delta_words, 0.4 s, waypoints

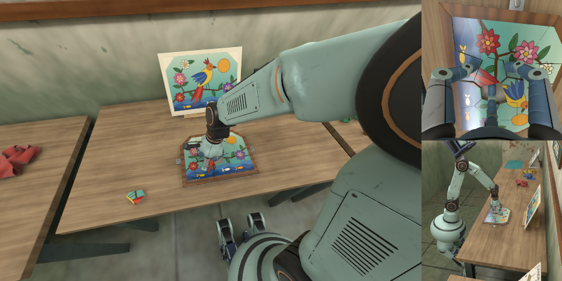R -17 531 275, -19 98 -4, 24 9 97, 52, tips 0 -35 146, 29 17 146, -28 17 146. Base. Head -10 55. Camera 561, 0 82 57, 100 0 0

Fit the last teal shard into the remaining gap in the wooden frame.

R left 3 near 2 ccw 2 open 1t500501500i500500500m499501500 E500500
